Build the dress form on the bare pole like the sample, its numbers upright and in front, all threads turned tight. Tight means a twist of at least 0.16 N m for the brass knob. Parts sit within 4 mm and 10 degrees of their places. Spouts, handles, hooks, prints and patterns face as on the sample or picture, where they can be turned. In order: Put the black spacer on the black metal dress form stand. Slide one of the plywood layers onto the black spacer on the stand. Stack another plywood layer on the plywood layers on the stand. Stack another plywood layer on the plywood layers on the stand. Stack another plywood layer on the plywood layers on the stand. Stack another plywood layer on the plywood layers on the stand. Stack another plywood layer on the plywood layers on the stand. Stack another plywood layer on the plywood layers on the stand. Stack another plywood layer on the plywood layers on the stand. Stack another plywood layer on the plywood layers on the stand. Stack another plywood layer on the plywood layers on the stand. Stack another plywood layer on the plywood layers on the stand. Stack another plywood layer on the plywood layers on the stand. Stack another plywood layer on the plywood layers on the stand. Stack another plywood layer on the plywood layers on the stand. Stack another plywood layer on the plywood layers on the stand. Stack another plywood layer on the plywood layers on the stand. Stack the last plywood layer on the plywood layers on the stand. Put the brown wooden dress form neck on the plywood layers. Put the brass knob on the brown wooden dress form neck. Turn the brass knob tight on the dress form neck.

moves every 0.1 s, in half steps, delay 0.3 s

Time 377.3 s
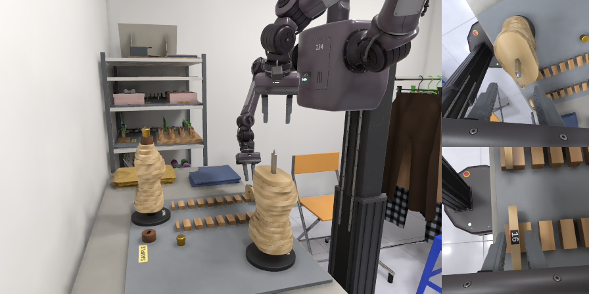C514 R531623582510587452403497475025e549494639 L536535456507597523404500527049e595437405

hold
hold
hold
R501500496
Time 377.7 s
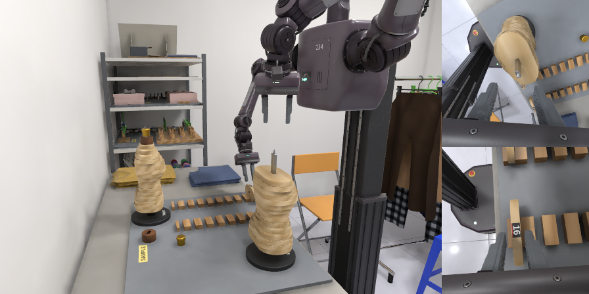C514 R531624584513587453403500475025e549495638 L536535456507597523404500527049e595437405

hold
R503498496
hold
hold
hold
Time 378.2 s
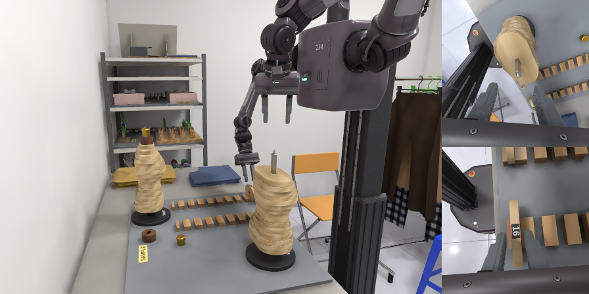C514 R531624583513587453403500475025e549496638 L536535456507597523404500527049e595437405

R502506498
R502516498
R502530498
R504538499
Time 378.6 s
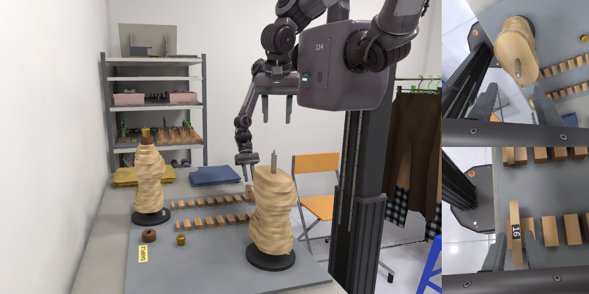C514 R531624583513587453403500475025e549496638 L536535456507597523404500527049e595437405

R504532497
R502520498
R502510498
R502502498
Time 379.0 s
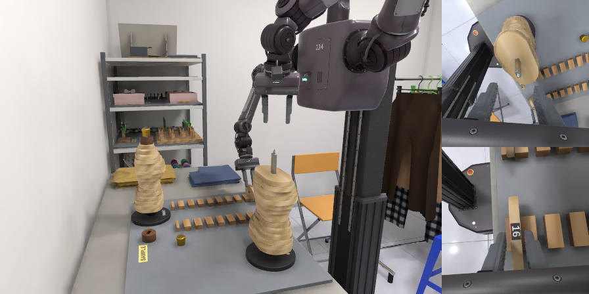C514 R531631583513587452403500475025e550502638 L536535456507597523404500527049e595437405

hold
R502498498500500500475
hold
hold
hold
